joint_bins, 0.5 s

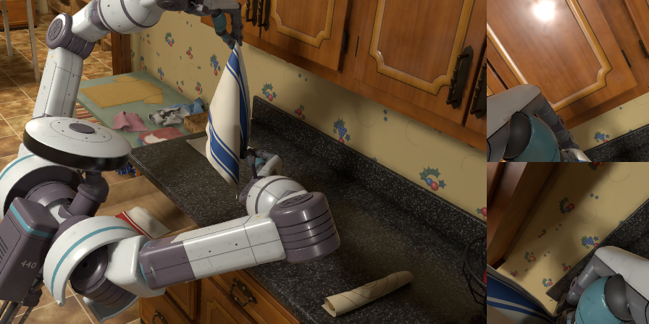R joints -13 135 45 128 150 29 48, 698 32 1138, 9 99 -10, 100 -9 1, 0, tips 23 49 154, 31 64 155, 8 60 154. L joints 1 144 91 98 84 -92 68, 651 85 1492, 41 -1 -91, -91 -12 -40, 0, tips 20 -48 154, 30 -64 155, 6 -59 153. Torso joints 301. Base. Camera -306 -1171 1957, 55 68 -47, 79 -60 6

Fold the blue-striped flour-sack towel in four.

128 122 129 126 119 115 129 1 128 128 128 128 128 128 128 128 128 128 125 128 133 127 130 129 0 128 128 128 128 128 128 128 128 128 128 128 128 128
